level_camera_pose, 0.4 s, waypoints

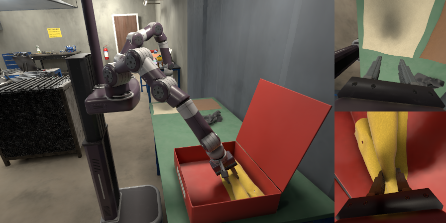R 254 600 636, 47 88 7, -87 48 -11, 32. L -3 472 1445, -1 100 0, 99 1 13, 48. Base. Camera 631, -2 40 92, 100 4 0
R563650409547588507413548489032 L499618611499600500599501513048 B500500500

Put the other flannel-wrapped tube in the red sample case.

R563650409548588507413548489047
